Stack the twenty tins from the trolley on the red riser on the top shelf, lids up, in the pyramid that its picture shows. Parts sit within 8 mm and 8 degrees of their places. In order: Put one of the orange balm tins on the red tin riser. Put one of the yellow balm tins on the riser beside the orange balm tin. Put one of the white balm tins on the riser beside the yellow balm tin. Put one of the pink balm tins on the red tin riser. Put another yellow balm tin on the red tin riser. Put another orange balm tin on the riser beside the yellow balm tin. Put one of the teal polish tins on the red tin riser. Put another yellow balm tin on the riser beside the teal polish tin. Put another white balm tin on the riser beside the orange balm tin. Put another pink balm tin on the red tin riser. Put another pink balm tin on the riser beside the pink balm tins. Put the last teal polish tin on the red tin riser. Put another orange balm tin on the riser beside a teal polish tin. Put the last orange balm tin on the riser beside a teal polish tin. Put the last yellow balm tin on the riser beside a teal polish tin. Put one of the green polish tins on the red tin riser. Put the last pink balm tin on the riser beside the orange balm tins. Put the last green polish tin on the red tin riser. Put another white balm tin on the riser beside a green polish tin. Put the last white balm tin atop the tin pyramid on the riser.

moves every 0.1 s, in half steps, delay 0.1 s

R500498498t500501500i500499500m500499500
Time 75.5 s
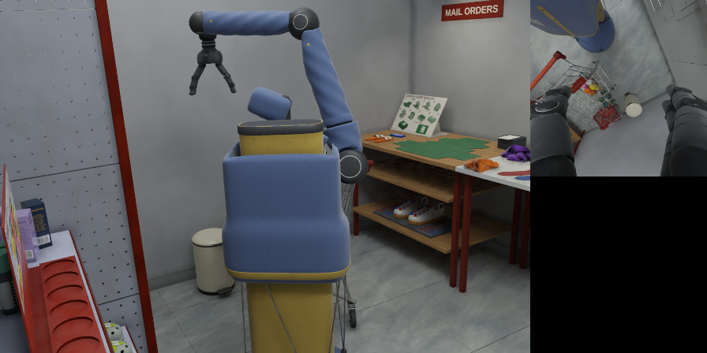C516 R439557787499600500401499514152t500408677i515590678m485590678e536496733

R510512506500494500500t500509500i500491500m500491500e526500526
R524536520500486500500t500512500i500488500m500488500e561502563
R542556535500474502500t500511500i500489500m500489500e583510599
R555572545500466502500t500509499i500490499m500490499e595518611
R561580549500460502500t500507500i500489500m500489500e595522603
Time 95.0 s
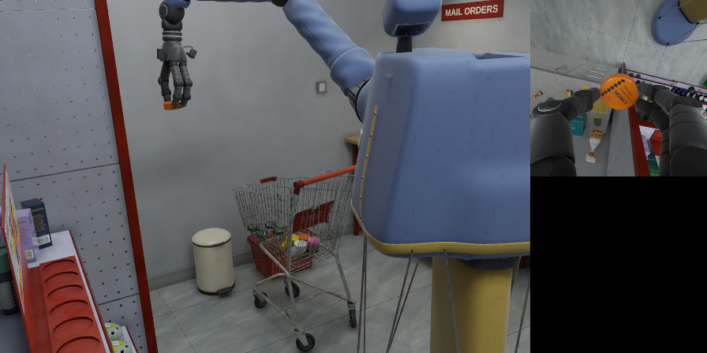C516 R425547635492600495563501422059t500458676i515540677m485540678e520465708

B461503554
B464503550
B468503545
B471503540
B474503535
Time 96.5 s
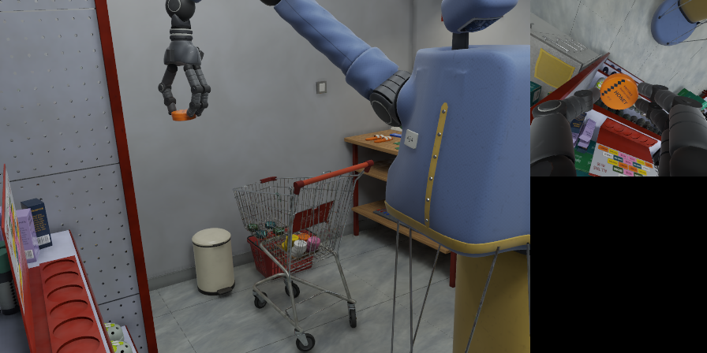C516 R441547582493599492582501443060t500458676i515540678m485540678e510465677

R469540436500496500500
R461548426500494502500
R457552419500494502500e449512427
R453556413500492502500e447514419
R451556411500492502500e445520415
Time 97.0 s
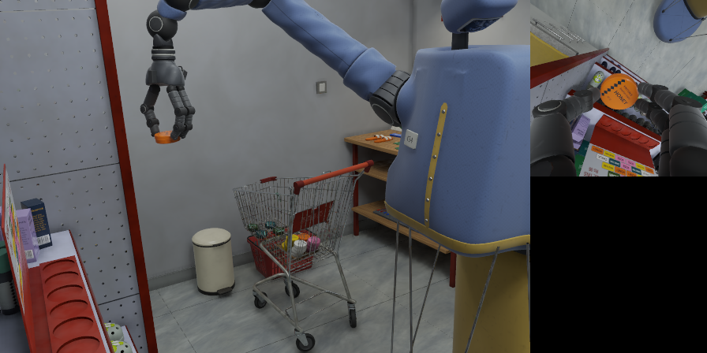C516 R430560564494600493585501447060t500458676i515540678m485540678e499466662

R449556411500492502500e445528413
R447556413500492502500e447532411
R445556413498490502500e451534409
R443556413498490502500e453536405
R443554415498492502500
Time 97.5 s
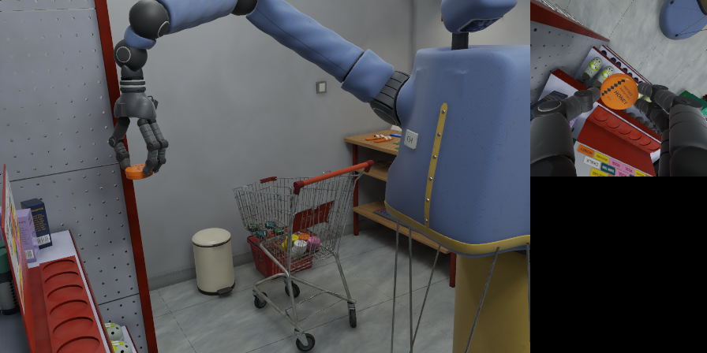C516 R414576541495600494589501454060t500458676i515540678m485540678e485472637

R441554415500492504500
R437554415500492504500
R435552417500492502500
R433552419498492502500e463572394
R431550421498494504500e467578394
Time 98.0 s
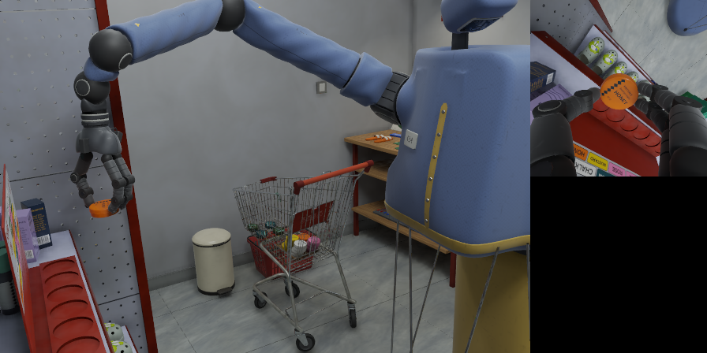C516 R396592520496600494592501461060t500458676i515540678m485540678e474483610

R433548429500496504500e477576392
R439542443500496504500e485568398
R447538455e491562414
R462530470
R474524482
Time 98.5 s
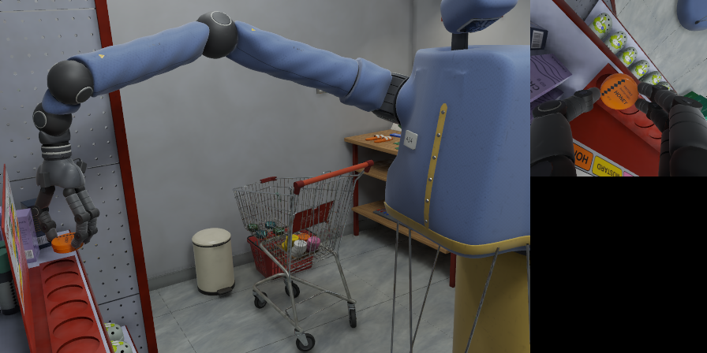C516 R379606504496600494593501464060t500458676i515540678m485540678e468502581

R490512492e492536478
R500502498
hold
hold
hold
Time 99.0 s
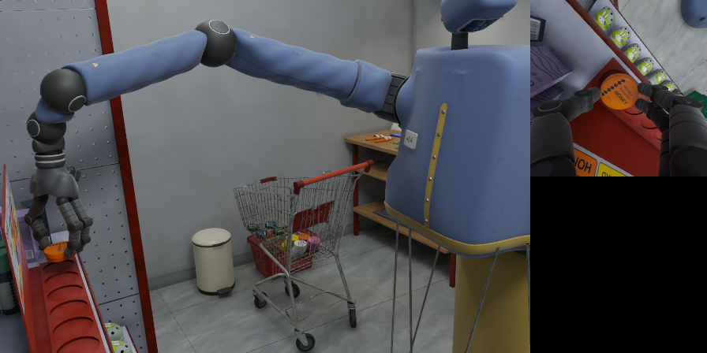C516 R377608503495600493593502464060t500458676i515540678m485540678e467505580

hold
R496502500
R488508502500496500500
R490514502
R494516500500496502500
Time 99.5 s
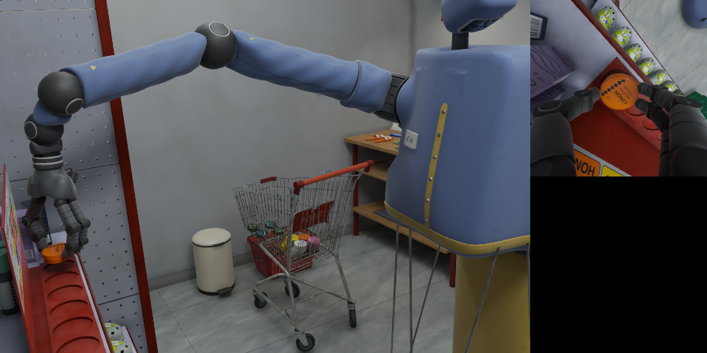C516 R375610503495600493594502465060t500458676i515540678m485540678e467507578

R500516500
R504514500
hold
R504500498
hold
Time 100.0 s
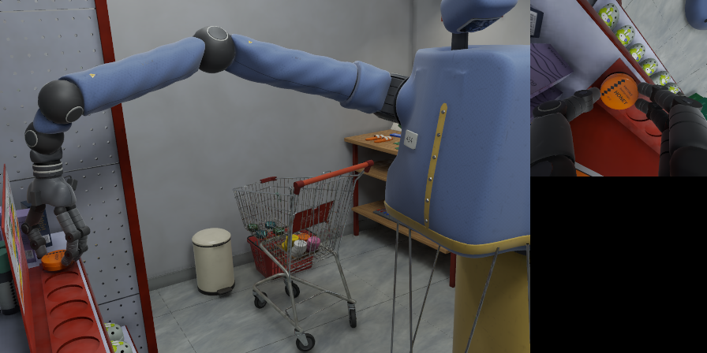C516 R374613503495600493594503466060t500458676i515540678m485540678e466509579

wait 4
R506496500
hold
hold
hold
R504500500
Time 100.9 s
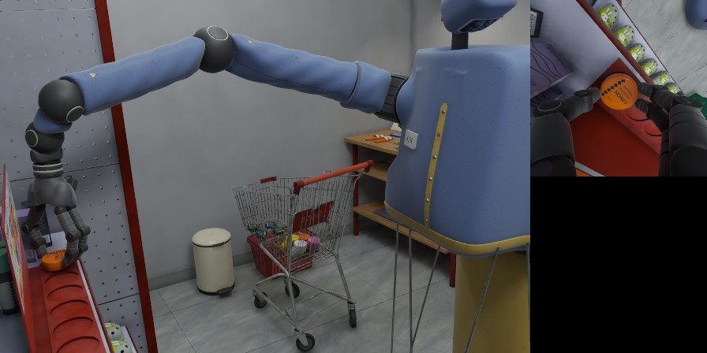C516 R374613503495600493594503466060t500458676i515540678m485540678e466509579

R504504500e494526486
R504506500e492532488
R502506500e494530488
hold
hold
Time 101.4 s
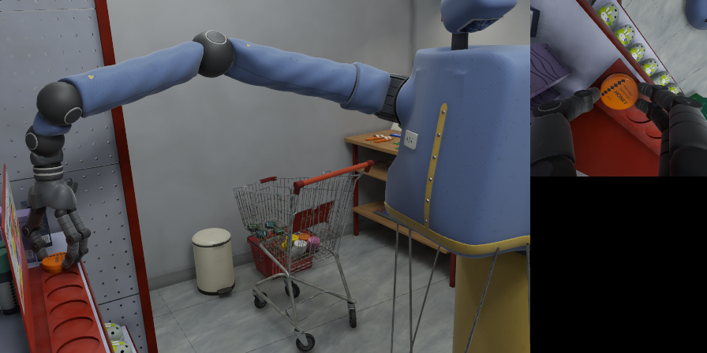C516 R374615503495600493594503466060t500458676i515540678m485540678e465512579

hold
hold
Rt500509499i500493500m500492499
Rt500503500i500498500m500497500
Rt500499500i500501500m500501500
Rt500498500i500502500m500502500
